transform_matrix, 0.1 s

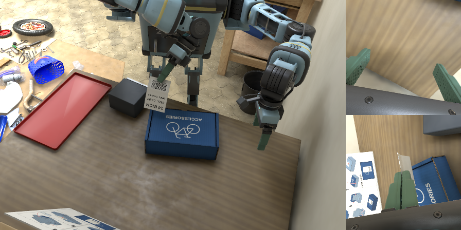R 474 -58 200, 50 -53 -68, -73 17 -66, 0. L 658 260 153, 12 0 -99, -99 6 -12, 100. Base. Camera 1291 -36 906, -68 2 -73, -2 100 5
right matrix: -0.473 -0.728 0.497 0.474 -0.828 0.174 -0.534 -0.058 0.302 -0.664 -0.684 0.200; gripper: 0.000
left matrix: -0.060 -0.991 0.120 0.658 -0.998 0.060 -0.003 0.260 -0.004 -0.120 -0.993 0.153; gripper: 0.100
base: 0.000 0.000 0.000

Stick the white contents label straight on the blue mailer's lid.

right matrix: -0.388 -0.768 0.509 0.520 -0.870 0.124 -0.477 -0.029 0.303 -0.628 -0.717 0.198
left matrix: -0.060 -0.991 0.121 0.658 -0.998 0.060 -0.004 0.260 -0.004 -0.121 -0.993 0.154
